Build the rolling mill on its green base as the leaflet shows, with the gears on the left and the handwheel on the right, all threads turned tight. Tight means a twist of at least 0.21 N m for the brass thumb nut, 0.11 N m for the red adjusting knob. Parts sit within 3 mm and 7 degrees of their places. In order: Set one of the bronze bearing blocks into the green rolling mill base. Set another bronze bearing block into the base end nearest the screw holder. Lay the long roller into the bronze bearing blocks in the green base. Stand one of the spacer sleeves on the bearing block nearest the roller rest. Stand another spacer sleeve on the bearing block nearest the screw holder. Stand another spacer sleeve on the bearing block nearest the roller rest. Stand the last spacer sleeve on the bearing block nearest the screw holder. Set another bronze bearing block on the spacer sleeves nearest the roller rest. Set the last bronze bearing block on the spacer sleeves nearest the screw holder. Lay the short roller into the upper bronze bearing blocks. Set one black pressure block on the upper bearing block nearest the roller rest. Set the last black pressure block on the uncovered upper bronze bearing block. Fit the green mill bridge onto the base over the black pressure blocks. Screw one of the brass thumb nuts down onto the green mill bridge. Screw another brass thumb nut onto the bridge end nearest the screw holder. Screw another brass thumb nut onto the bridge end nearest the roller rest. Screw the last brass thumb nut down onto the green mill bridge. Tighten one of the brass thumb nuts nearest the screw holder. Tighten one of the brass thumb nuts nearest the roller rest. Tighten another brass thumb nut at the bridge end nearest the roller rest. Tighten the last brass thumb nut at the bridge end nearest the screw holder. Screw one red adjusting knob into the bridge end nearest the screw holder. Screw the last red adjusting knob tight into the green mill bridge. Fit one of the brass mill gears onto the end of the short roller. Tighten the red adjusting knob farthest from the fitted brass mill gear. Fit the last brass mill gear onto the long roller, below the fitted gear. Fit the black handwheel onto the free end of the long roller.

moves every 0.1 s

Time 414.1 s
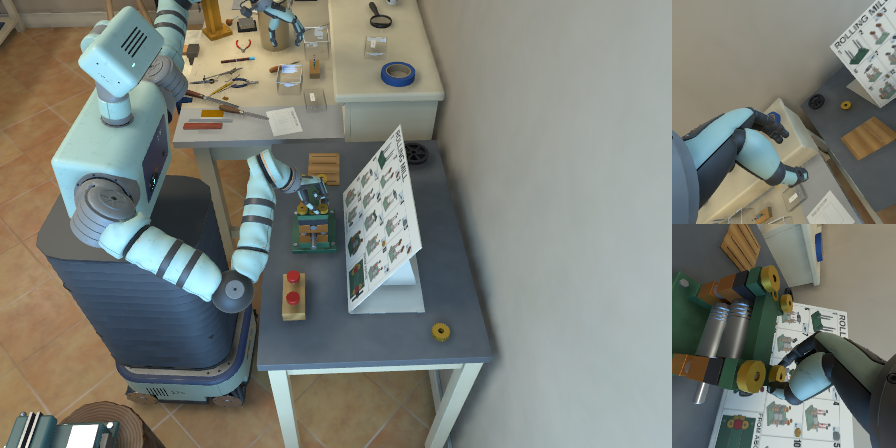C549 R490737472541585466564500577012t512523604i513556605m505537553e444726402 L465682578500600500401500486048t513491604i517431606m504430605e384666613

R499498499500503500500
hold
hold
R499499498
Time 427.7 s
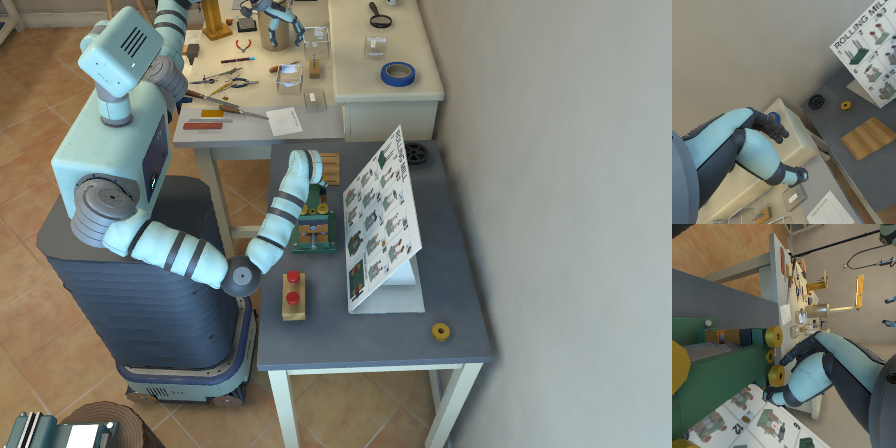C549 R489736498547585524455499589023t512515604i513564605m505537562e447724410 L465682577500600500401500486048t513491604i517431606m504430605e384666613

R501499498500470499500
R500498499500482500500
hold
hold
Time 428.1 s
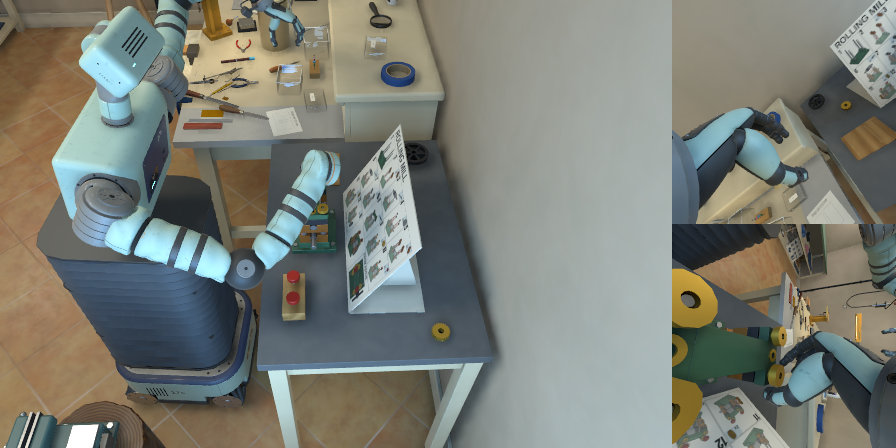C549 R489736498539585536432500573023t512515604i513564605m505537562e449722413 L465682578500600500401500486048t513491604i517431606m504430605e384666613

hold
hold
R498500499
R498500500
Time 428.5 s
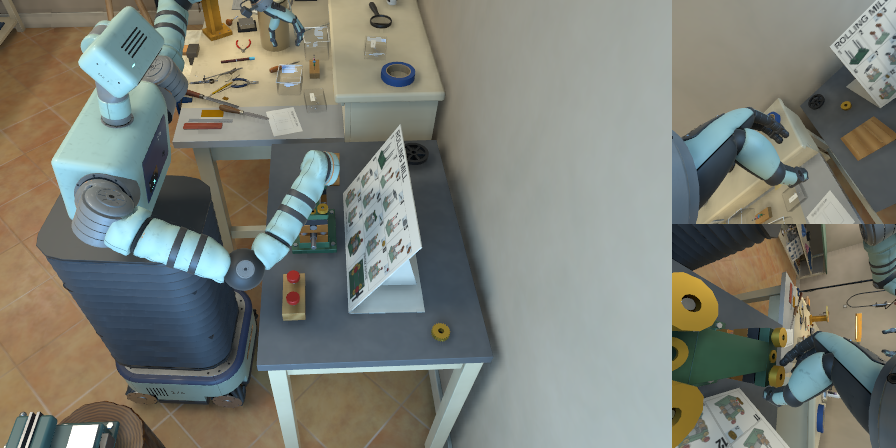C549 R489737498539585536432500573023t512515604i513564605m505537562e449722413 L465682578500600500401500486048t513491604i517431606m504430605e384666613

R498499500500499500500
R499499499
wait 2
Rt501502500i500497500
Rt501505500i500495500
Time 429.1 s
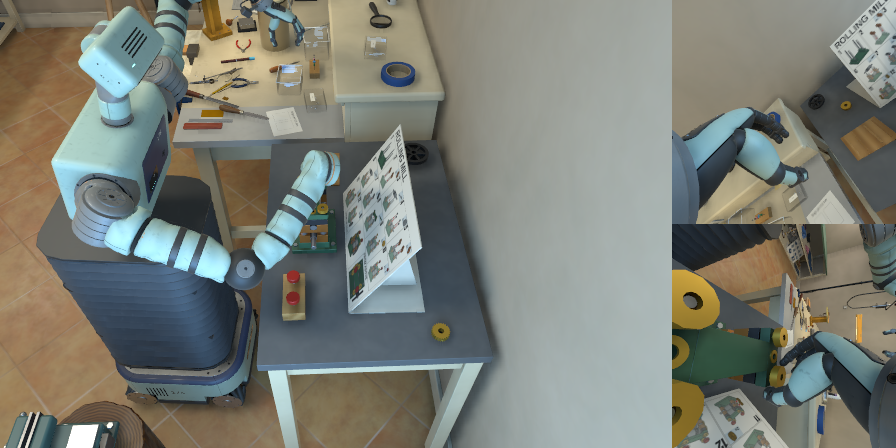C549 R489737498538585537431500573023t512515604i513564605m505537562e449722413 L465682578500600500401500486048t513491604i517431606m504430605e384666613

hold
Rt500504500i500495500
Rt500504500i500495500
Rt500504500i500495500
Rt500506499i501493499
Rt501520494i503479493m500500498
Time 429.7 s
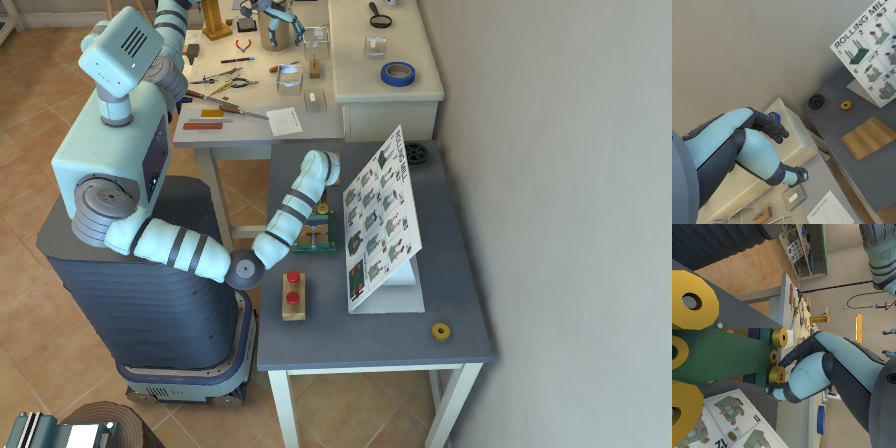C549 R489737498538585537431500573014t513520605i513557606m506537562e449722413 L465682578500600500401500486048t513491604i517431606m504430605e384666613

Rt503533485i505468483m500500497
Rt504536482i506465480
Rt504537482i506464480m500500497
hold
Rt504537481i506465480m500500497
hold
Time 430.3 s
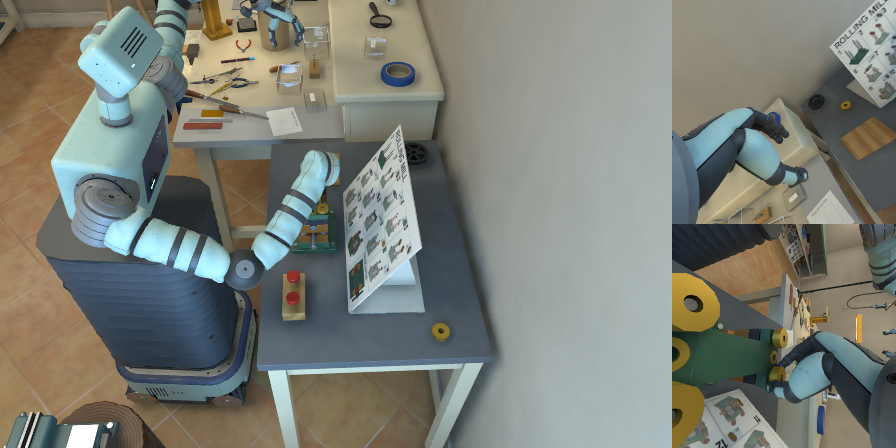C549 R489737498538585537431500573011t513523604i514555605m506537557e449722413 L465682578500600500401500486048t513491604i517431606m504430605e384666613

hold
R499498500500508500500m500500498
R499498501500516500500
R499498501500519499500
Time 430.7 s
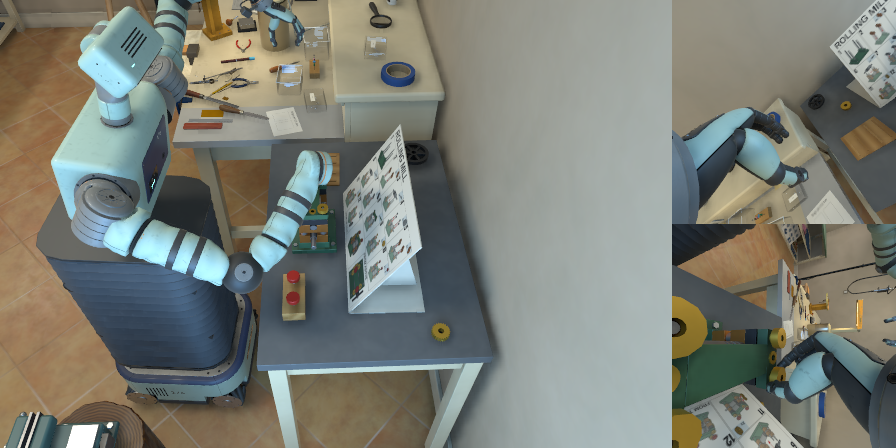C549 R489737498543585530443500582011t512523604i514555605m506537555e448723411 L465682578500600500401500486048t513491604i517431606m504430605e384666613

R499498501500519499500m500500498
R500498501501519500500
R500498501501518500500
R501498500500512500500
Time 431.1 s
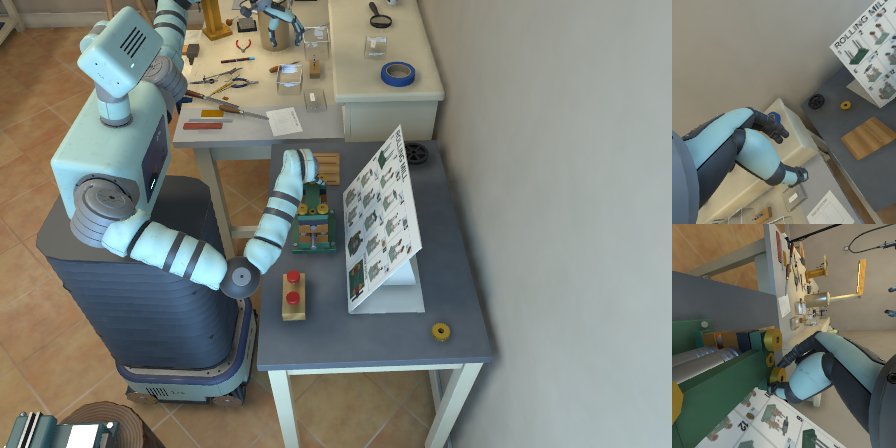C549 R488737498550585518466500594011t510523604i514554605m506537553e447724409 L465682578500600500401500486048t513491604i517431606m504430605e384666613

hold
R502498499500501499500t509537481i506466481m500501499
hold
hold
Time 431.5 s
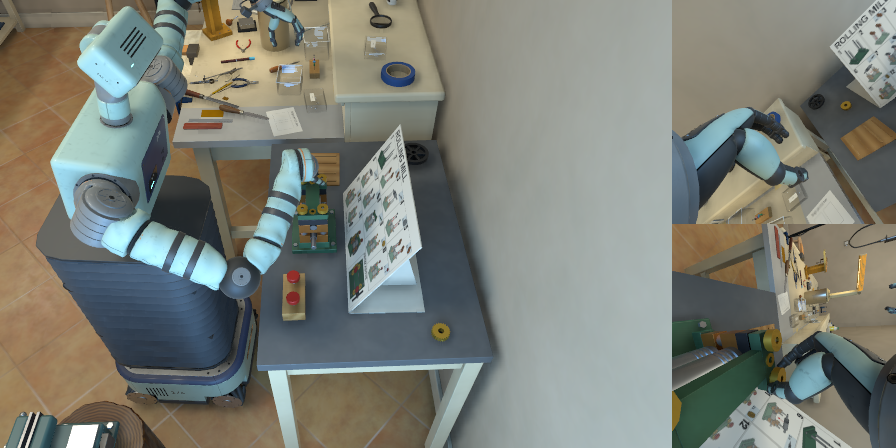C549 R488737498550585518467500594011t511523604i514555605m506538552e447724409 L465682578500600500401500486048t513491604i517431606m504430605e384666613

R501498500500509499500
R501498501500516500500
R502498500500512500500
hold
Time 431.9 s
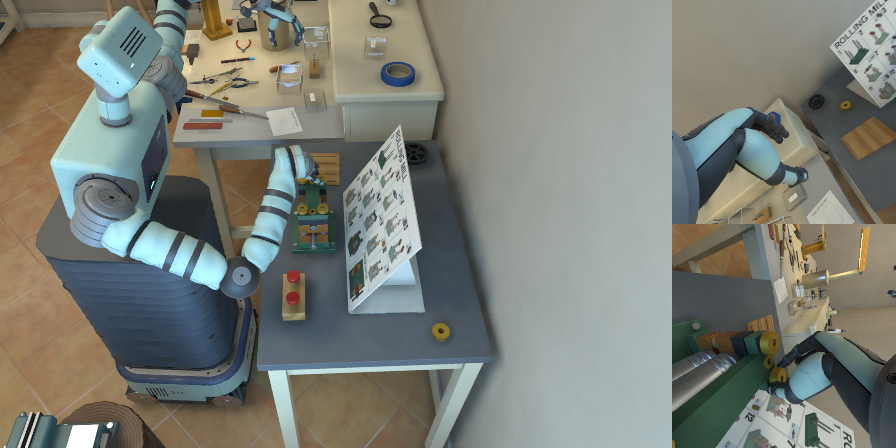C549 R488737499552585511481500598012t510522604i514555605m506538552e447725409 L465682578500600500401500486048t513491604i517431606m504430605e384666613

R502498499t510538480
hold
R500498498500502499500
R500498499500509499500e499503505
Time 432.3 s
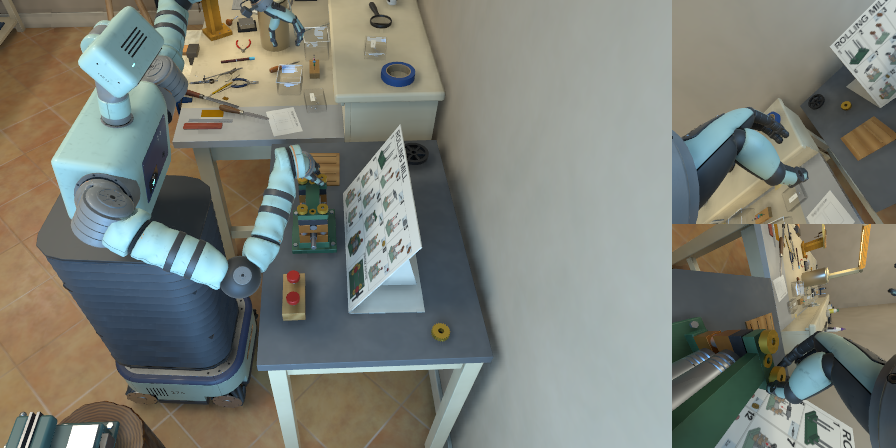C549 R489737499552585509484500599012t512522604i513555605m506538552e447725409 L465682578500600500401500486048t513491604i517431606m504430605e384666613

R500498500500515500500
R500498499500511500500
hold
hold
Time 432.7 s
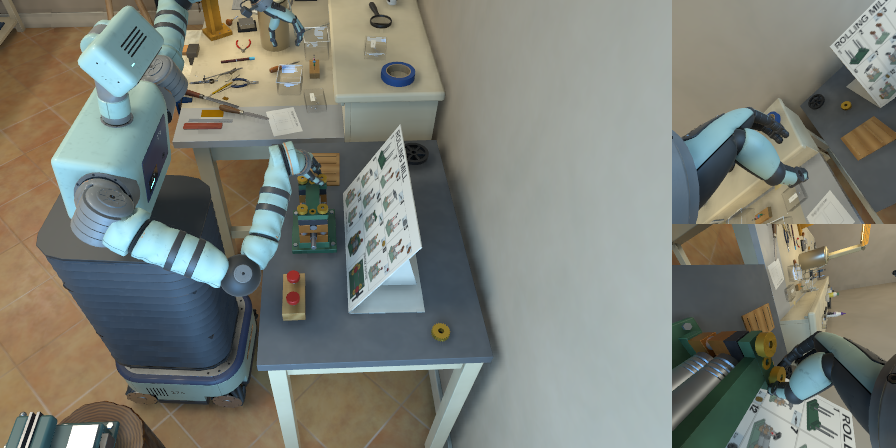C549 R489737499553585503495500600012t510522604i513555605m506538552e447725411 L465682578500600500401500486048t513491604i517431606m504430605e384666613

R500498499500509500500
R500498499500516500500
R500498499499511499500
R502498498499505499500
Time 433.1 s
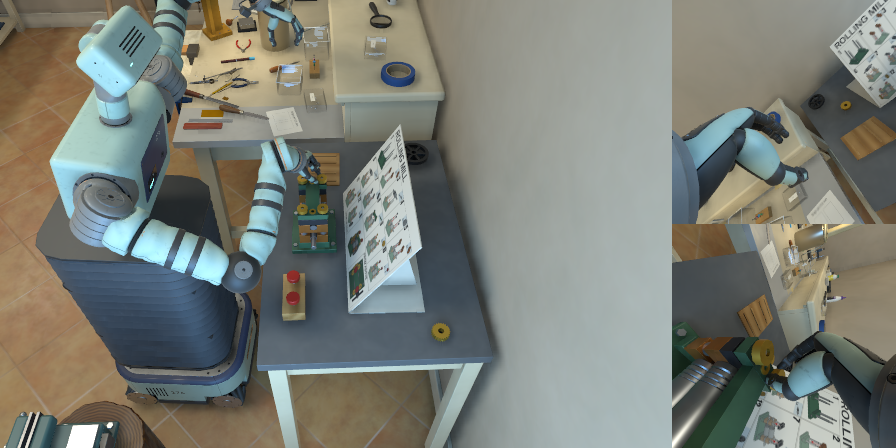C549 R487736499553585495509500600002t521531602i513553604m506538552e447725413 L464682578500600500401500486048t513491604i517431606m504430605e384666613

Rt500529484
Rt498526486i507467481
R501499498500500500500
hold
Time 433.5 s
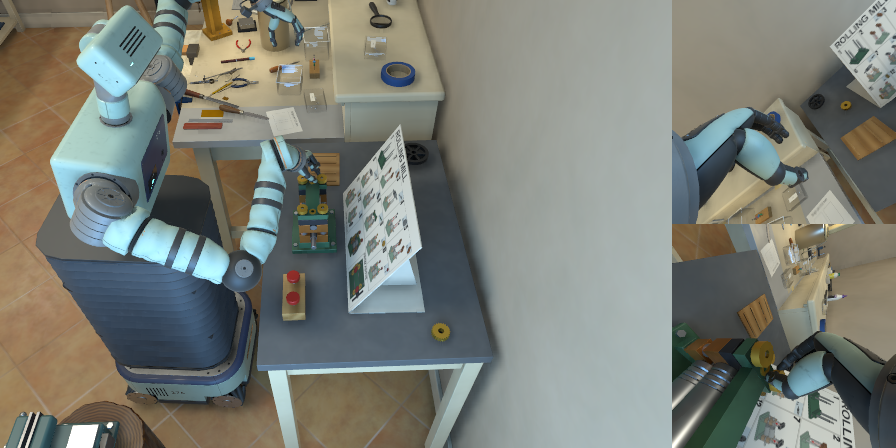C549 R487737499552585494510500600002t521531602i513552604m506538552e447725413 L465682578500600500401500486048t513491604i517431606m504430605e385666613

Rt497527485
hold
Rt498523489i506472485
Rt498510496i502487495
Rt500499500i500501500
hold
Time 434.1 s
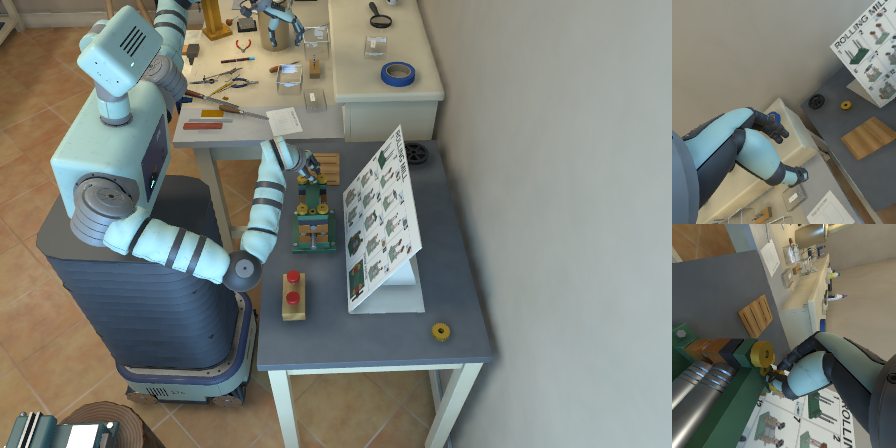C549 R487736499552585494510500600003t521530602i513553605m506538552e447725413 L465682578500600500401500486048t513491604i517431606m504430605e385666613

Rt499498500i500501500
Rt499497501i500501500
Rt498493501i500503500
R500500499t494484502i500509500m500499504
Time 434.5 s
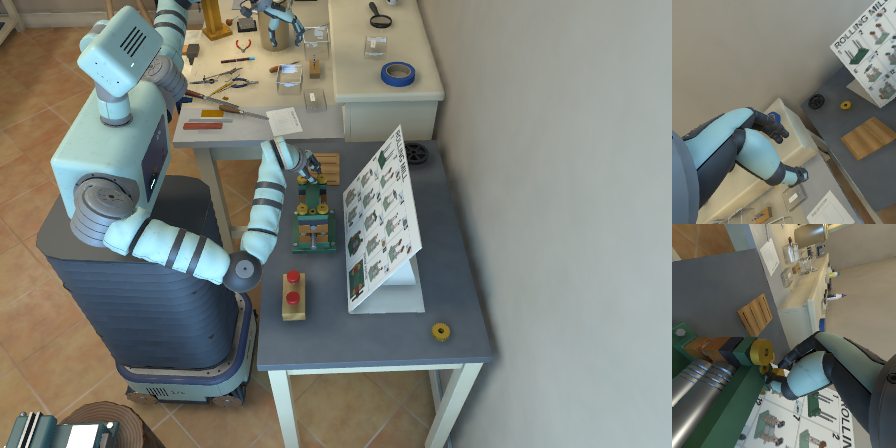C549 R488736499552585494510500599008t522527602i513558605m506538552e447725413 L465682578500600500401500486048t513491604i517431606m504430605e384666613

Rt490482502i500510500m500498506
Rt489484501i500506500m500499506
Rt494493501i500500501m500500505
Rt499501500i500498500m500500504
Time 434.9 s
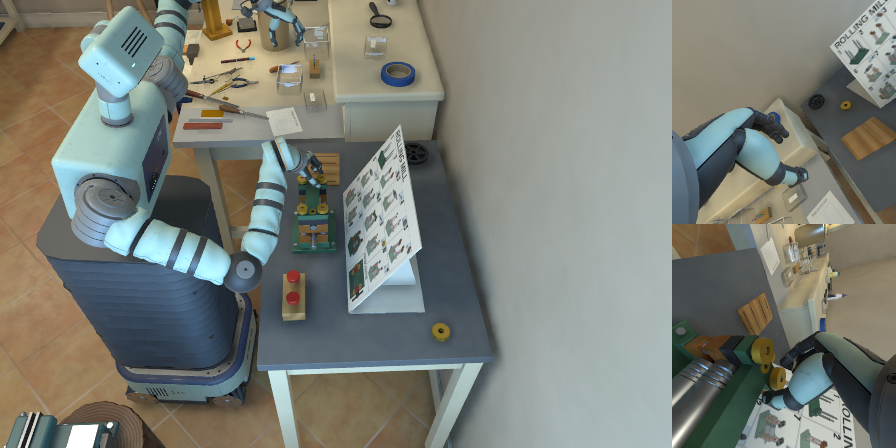C549 R488737499552585494510500599028t511511604i513565606m506537560e447725413 L465682578500600500401500486048t513491604i517431606m504430605e384666613

R498498499t501504501m500500503
hold
hold
R504499497
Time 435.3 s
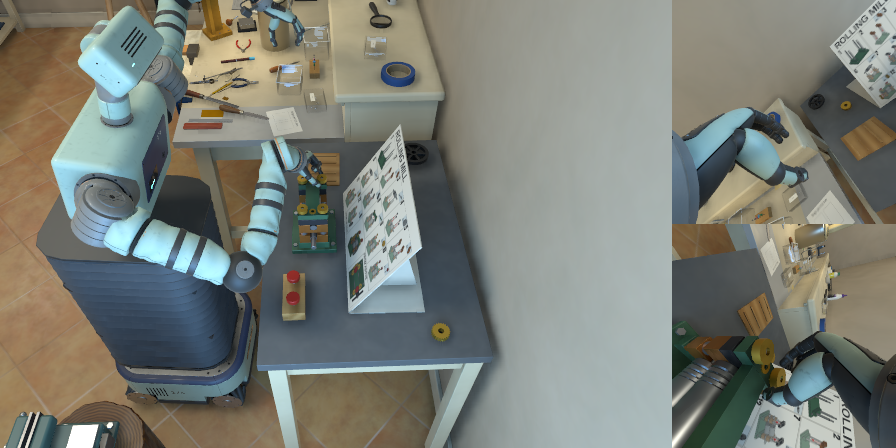C549 R488737499553585494510500599023t512514605i513563605m506536562e447725413 L465682578500600500401500486048t513491604i517431606m504430605e384666613

R508499496501500499500
R505499497
hold
hold
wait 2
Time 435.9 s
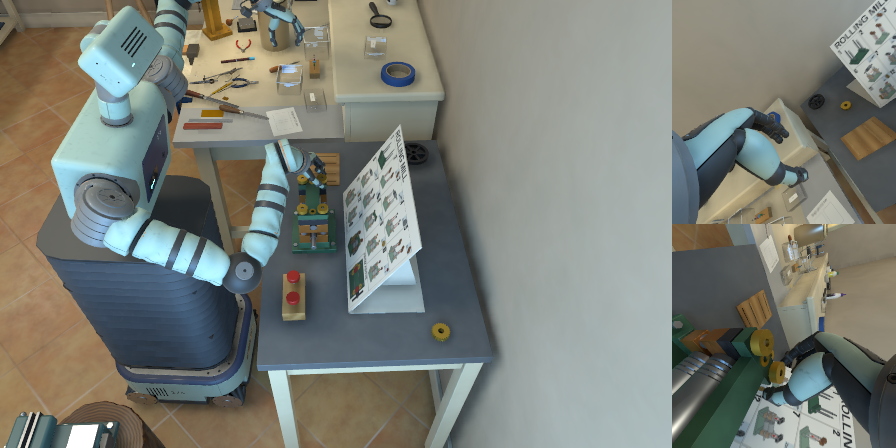C549 R490737498553585495510499599023t512515605i513563605m506536562e447725412 L465682578500600500401500486048t513491604i517431606m504430605e384666613

R497498499
R495497500499500500500
hold
hold
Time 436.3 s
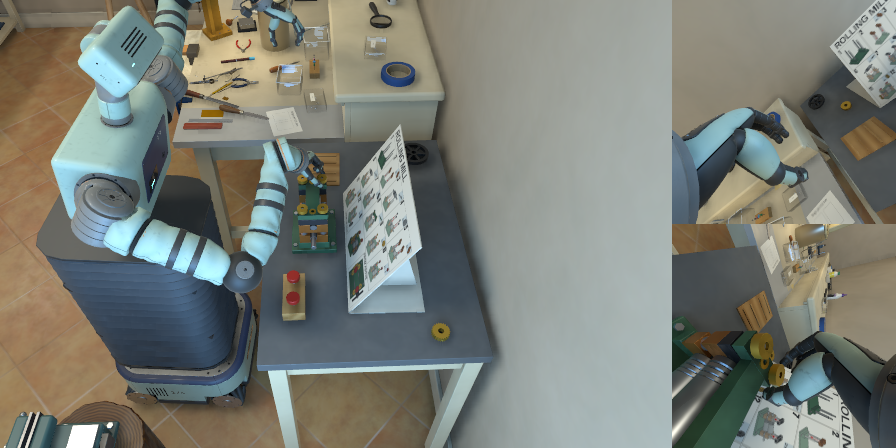C549 R489737498553585494510500599023t512515605i513563605m506536562e447725413 L465682578500600500401500486048t513491604i517431606m504430605e384666613

hold
Rt500505499i500496500
hold
Rt500505500i500496500
Rt500504500i500496500
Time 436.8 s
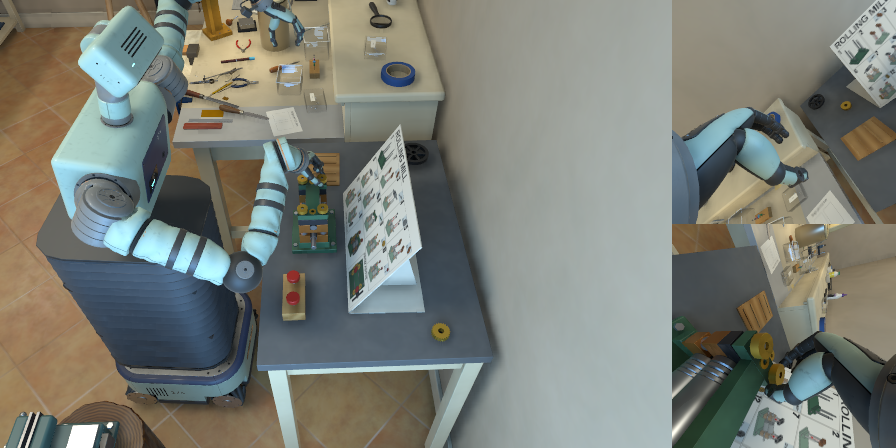C549 R489737499553585494510500599016t513520604i513560605m506536562e447725413 L465682578500600500401500486048t513491604i517431606m504430605e384666613

Ri500498500
Rt500504500i500501500
Rt500499500i500499500
Rt501513496i502485496m500500499
Rt503527489i504472489m500500497
Rt504536482i506464481
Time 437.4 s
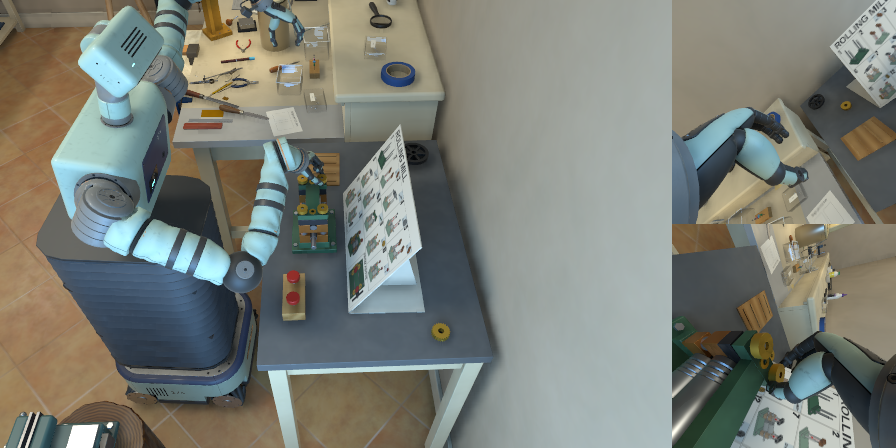C549 R489737499553585494510500599011t513523604i513558605m506536561e447725413 L465682578500600500401500486048t513491604i517431606m504430605e384666613

Rm500500497
Ri506465482m500500497
hold
Rm500500497
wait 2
Rm500501498
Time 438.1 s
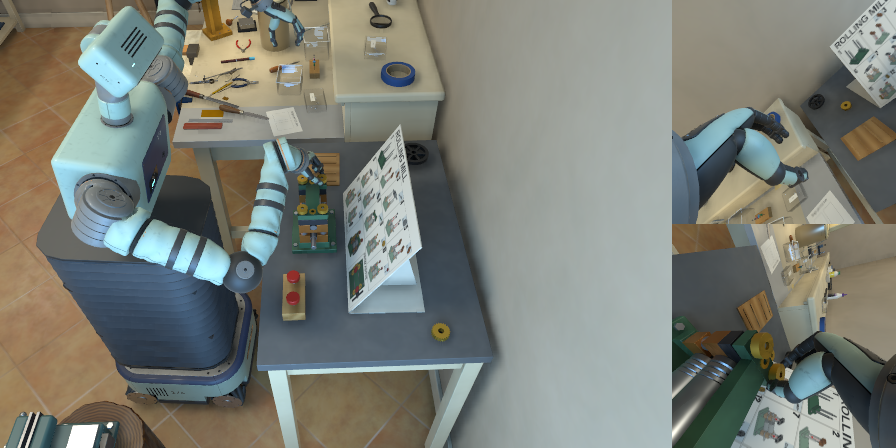C549 R489737498553585494510501599010t513524604i512557605m506537554e447725413 L465682578500600500401500486048t513491604i517431606m504430605e384666613

R498498500
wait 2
R498498501501508500500
R498499502501516500500
R498498502500518500500
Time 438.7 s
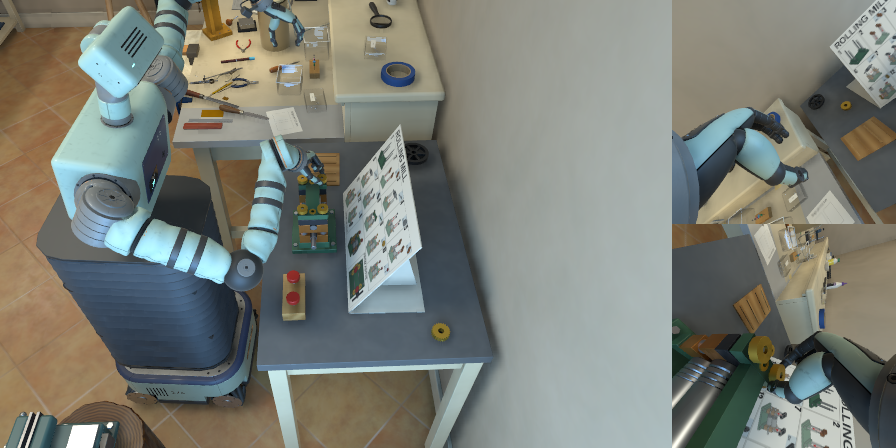C549 R489737499552585490519500598011t512524604i512557605m506538553e447725415 L465682577500600500401500486048t513491604i517431606m504430605e384666613

R499498502500519500500
R499498501500519500500
R499498500500518500500
R499498500500511500500t510536482i506467483m500500499
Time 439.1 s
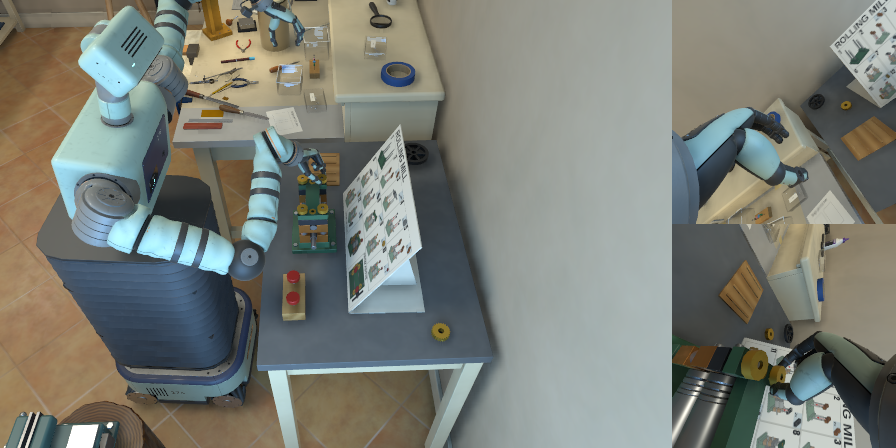C549 R489737499546585475548500588011t507523604i513555604m506538553e448725422 L465682578500600500401500486048t513491604i517431606m504430605e384666613

R499497499
hold
Rt512537481i505468484
R499498499499502499500
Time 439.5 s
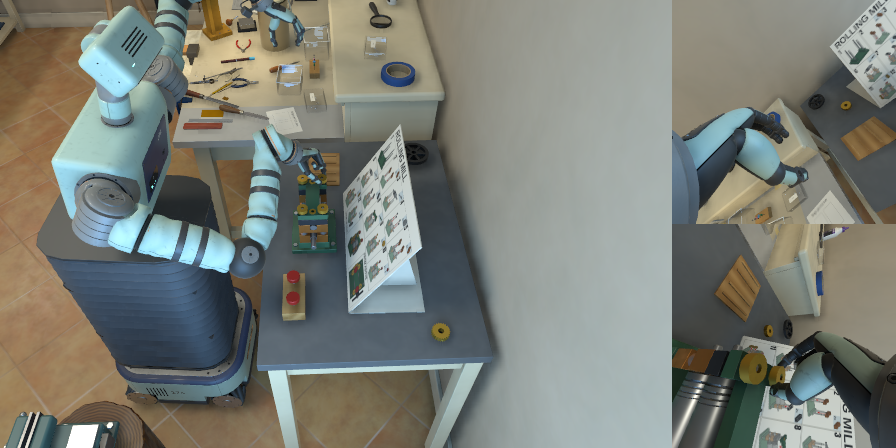C549 R489737499546585474550500587011t507523604i514555604m506538552e448725423 L465682578500600500401500486048t513491604i517431606m504430605e384666613

R499498499499509500500
R499498500500515500500e502496515
R499498500500511500500t513537481
hold
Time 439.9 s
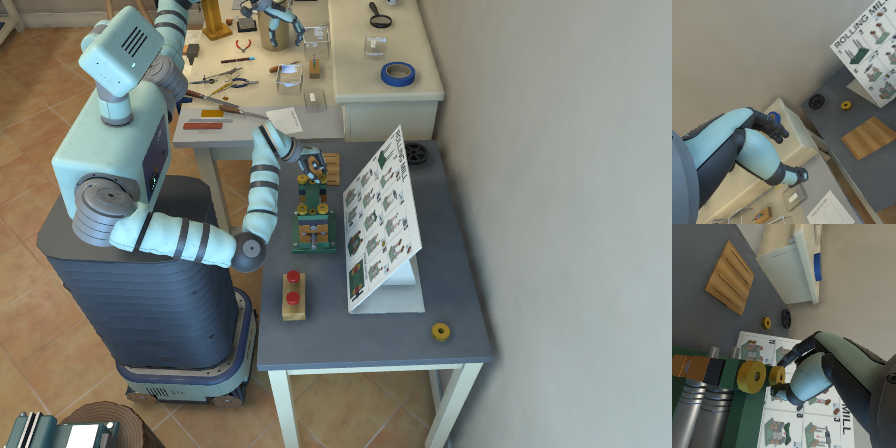C549 R489737500542585469561499579011t506523604i515555604m506538552e448725426 L465682578500600500401500486048t513491604i517431606m504430605e384666613

hold
R499498499499509500500t515537481i504469484e505489507
R500498499499516500500e505486513
R499498499499512500500
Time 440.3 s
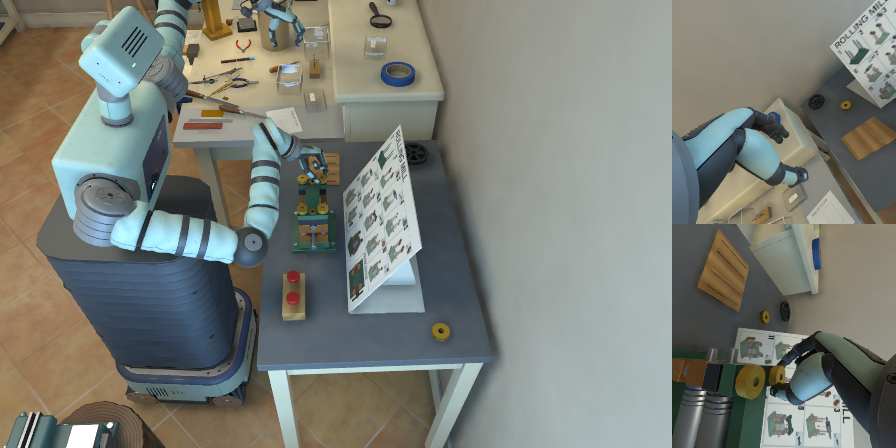C549 R489737499538585464570499572011t507523604i515555604m506538552e449722428 L465682578500600500401500486048t513491604i517431606m504430605e384666613

Rt516537480i504469484
hold
hold
R499498499499509500500
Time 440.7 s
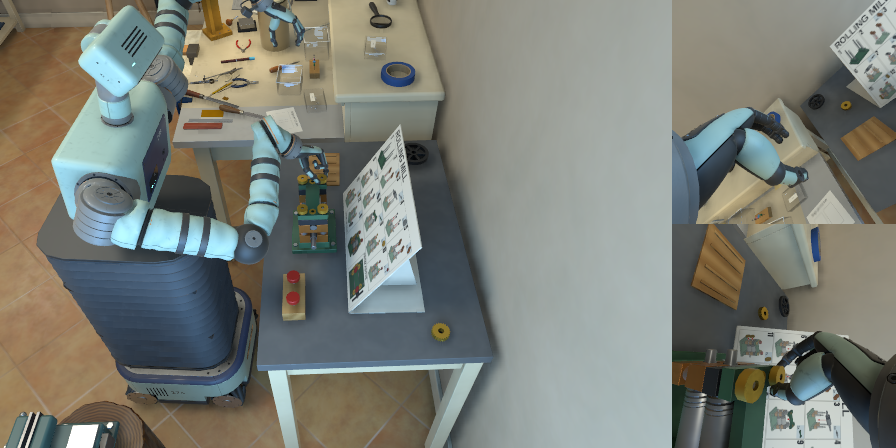C549 R489737500537585463572499569011t507523604i515555604m506538552e449722429 L465682578500600500401500486048t513491604i517431606m504430605e384666613

R500498499499516500500t517538480e500496518
R499499499499512500500
Rt508535481i505469484
R503501494500502500500t501526486
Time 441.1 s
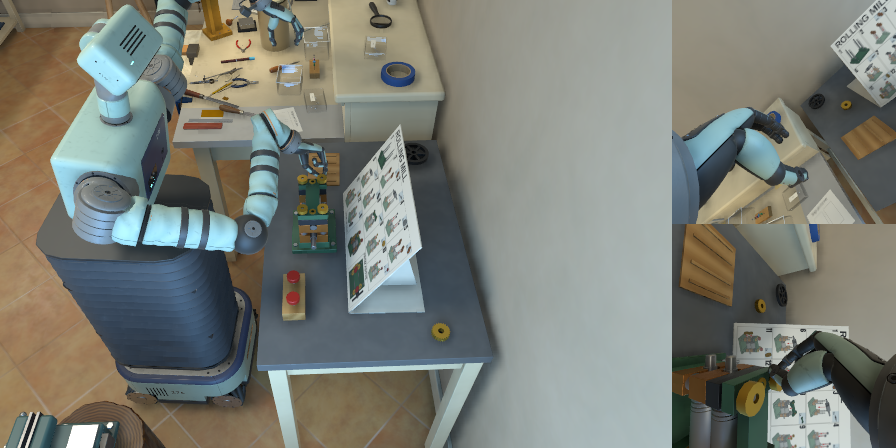C549 R489737501531585457581500558000t524549593i514551603m506538552e449721435 L465682579500600500401500486048t513491604i517431606m504430605e384666613

Rt493504498i505472484
Rt494500503i506472484
Rt495501502
Rt495502501
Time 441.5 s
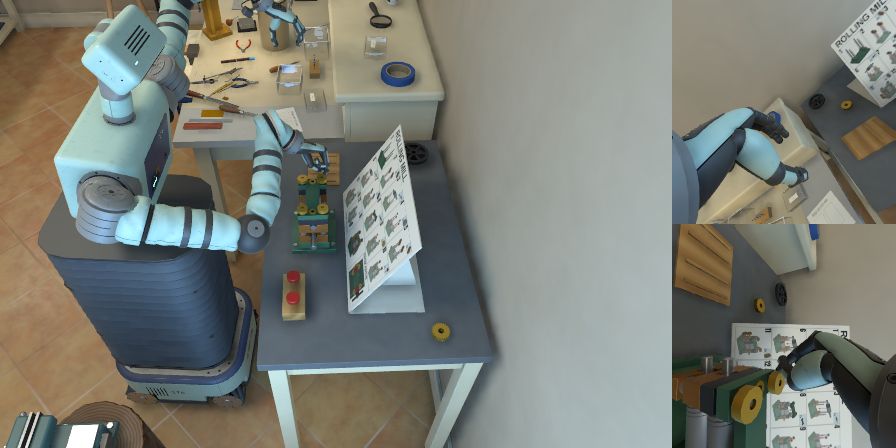C549 R490737501531585457582500558000t522554591i514548603m506538552e449721435 L465683578500600500401500486048t513491604i517431606m504430605e384666613

Ri506471483
R498498497500500500500
Ri506471482
Rt495502499
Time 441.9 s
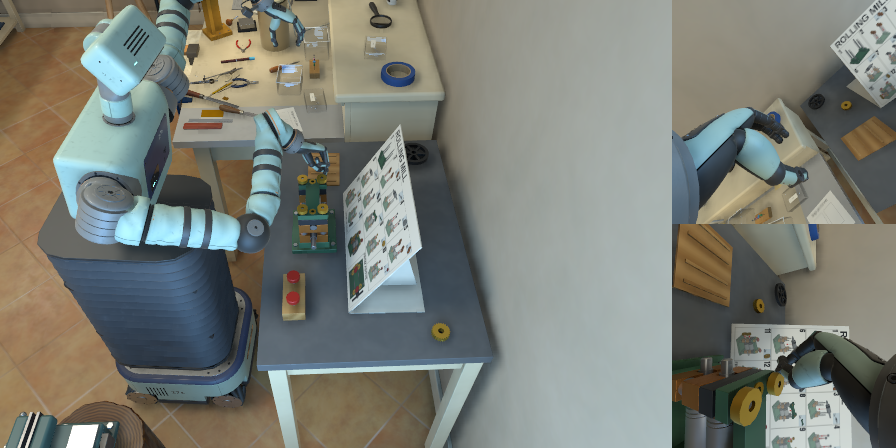C549 R490737502530585457582500558000t522554592i514547603m506538552e449720435 L465682578500600500401500486048t513491604i517431606m504430605e385666613

Ri506473482
Rt496502499
Rt495496503i504480488m500500502
Rt495481509i500499497m500500504
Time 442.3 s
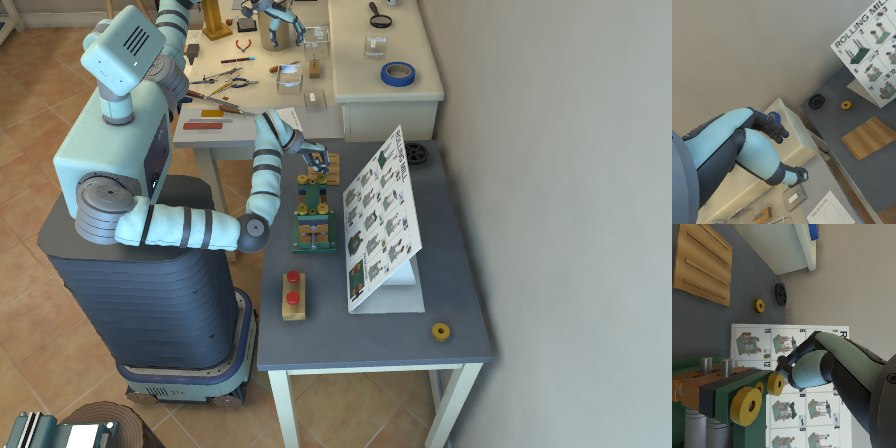C549 R490737502531585457582500558000t522553592i514547603m506538553e449720435 L465682578500600500401500486048t513491604i517431606m504430605e384666613

Rt493466512i498516501m499499508
Rt494464512i498519502m500499505
Rt493465509i498518502m500500502
R500500495500500500500t490465506i499507501m500500502
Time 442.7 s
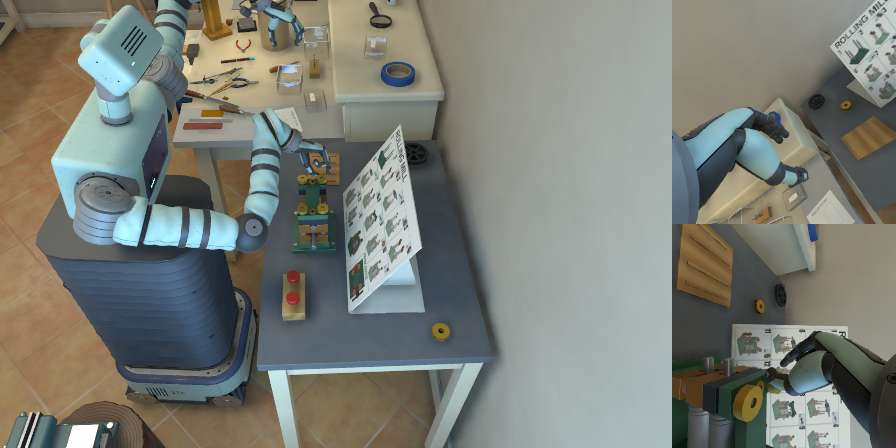C549 R489736501531585457582500558011t521527603i512565604m506537559e449720436 L465682578500600500401500486048t513491604i517431606m504430605e384666613

Rt489474501m500500503
Rt488472500i501498500
Rt486472499i501498500
Rt484472499
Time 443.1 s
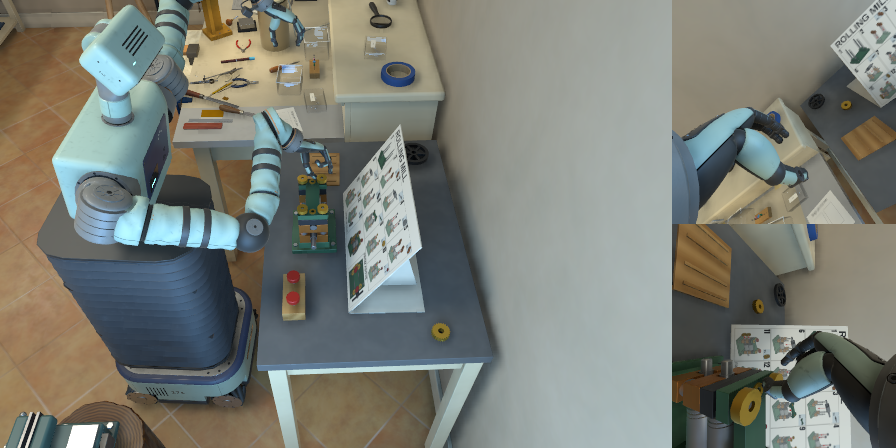C549 R490736502530585457582499557017t519522603i512566605m506536562e449720436 L465682578500600500401500486048t513491604i517431606m504430605e384666613

Rt483472498
Rt499503500i500499500
Rt506515502i500499501
Rt507516502
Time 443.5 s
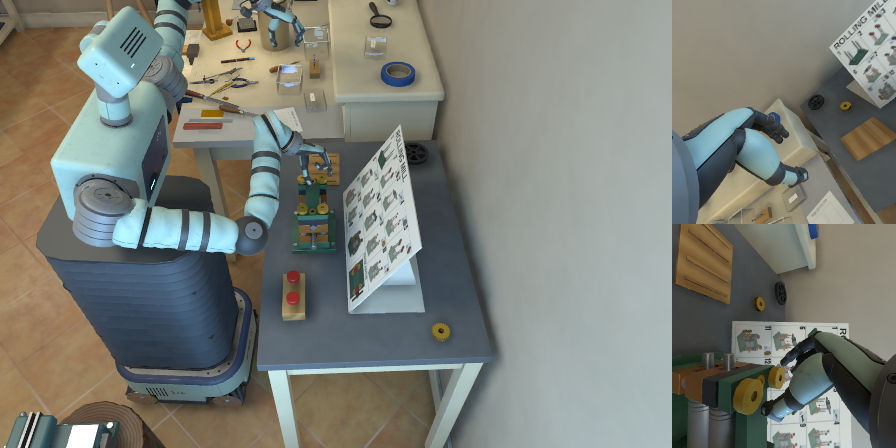C549 R489737500530585457582500558033t508505604i512565605m506537562e449720435 L465682577500600500401500486048t513491604i517431606m504430605e384666613

R499498501
R499498501t502505500
R499499501500501500500
hold
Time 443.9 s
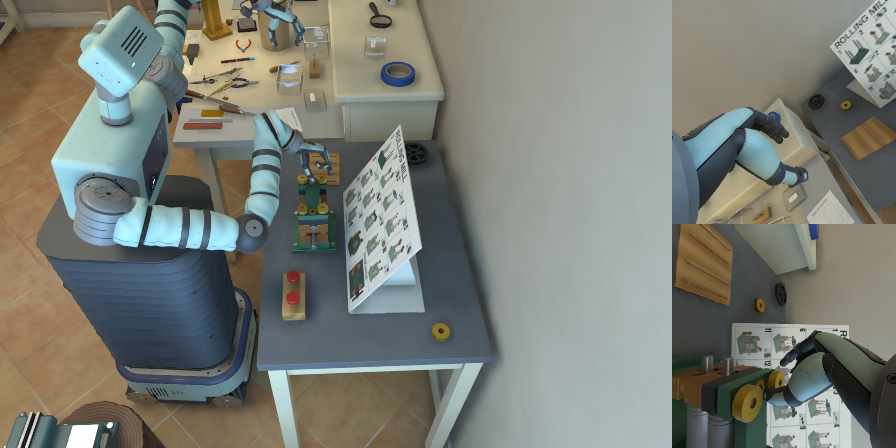C549 R490737501530585457582500558024t512514605i512564606m506537562e449720436 L465682578500600500401500486048t513491604i517431606m504430605e384666613

hold
R498484496500497500500e507484493
R496471494500493499500e513471485
R493477493501481498500e510480473
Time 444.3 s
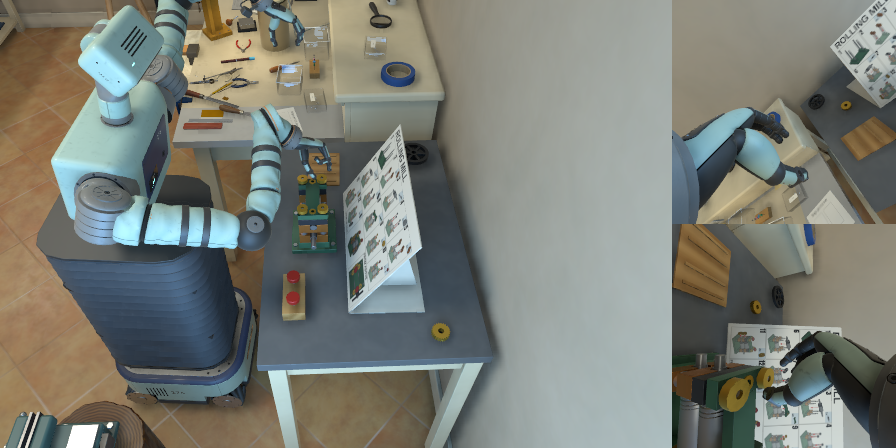C549 R489731501533585458579499561023t512515605i512564606m506537562e452714433 L465682578500600500401500486048t513491604i517431606m504430605e384666613

R490488493501468499500
R488495492501462499500
R487499491501462500500
R485500492501465502500
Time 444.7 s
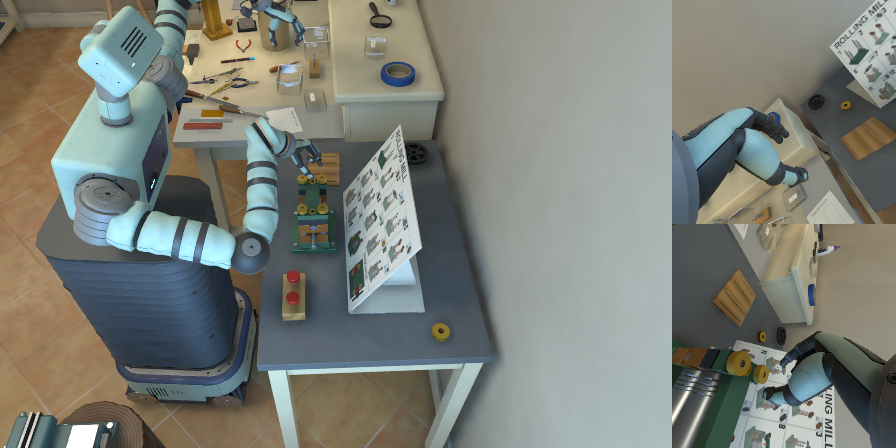C549 R485728498550584482537498593023t512515605i512564606m506537562e452714415 L465682577500600500401500486048t513491604i517431606m504430605e384666613

R484500493500467503500
R485499495500471501500
R486498496499475500500
R487499497499480500500
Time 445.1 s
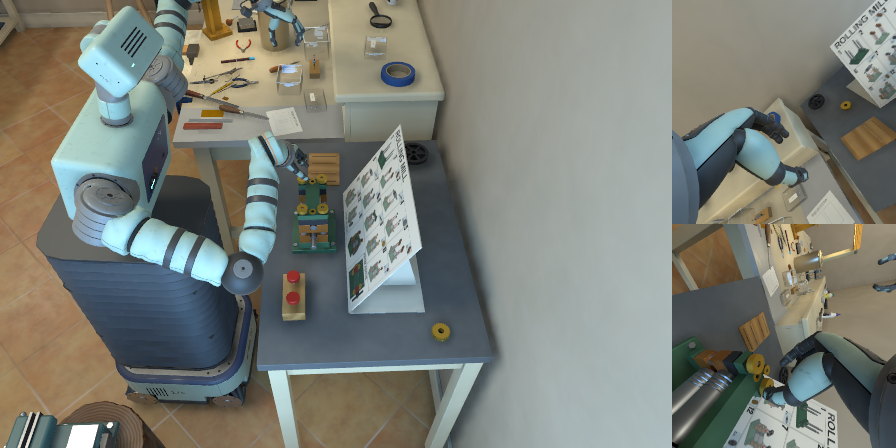C549 R479728497552585504493499600023t512515605i512564606m506537562e449716405 L465682578500600500401500486048t513491604i517431606m504430605e384666613

R490502498500484499500
R494503499500490499500
R497504499500496500500
hold
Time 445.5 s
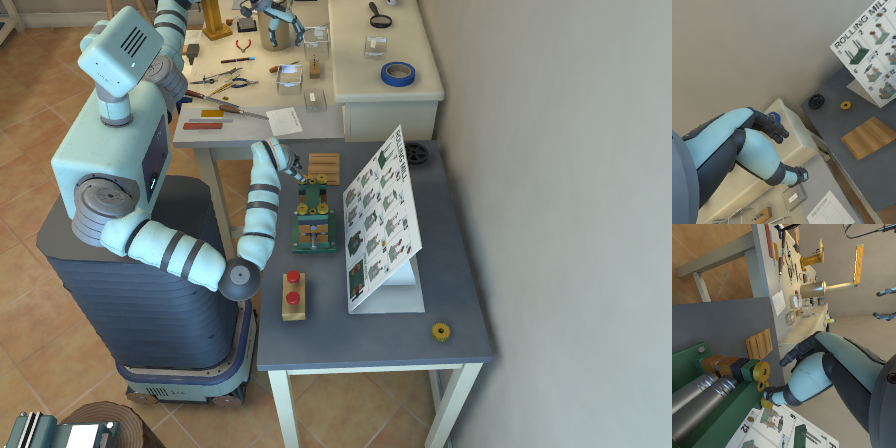C549 R476730497552585512477500597023t512515605i512564606m506537562e448717403 L465682578500600500401500486048t513491604i517431606m504430605e384666613

hold
hold
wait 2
R499499497
R499498496
